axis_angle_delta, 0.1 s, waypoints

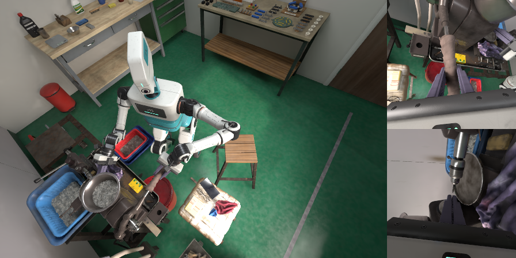R 639 -129 220, 92 -2 -40, -39 15 -91, 2. L 492 189 229, 38 -52 -76, -17 -85 50, 30. Base. Camera 673 532 1175, -47 -22 -85, -32 95 -7

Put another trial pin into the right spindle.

right position: 0.1 0.1 0.0; rotation: -0.15 0.67 -0.73 0.4; gripper: 0.0
left position: 0.0 -0.2 0.0; rotation: -0.52 0.74 0.43 0.5; gripper: 0.0
base: 0.0 0.0 0.0
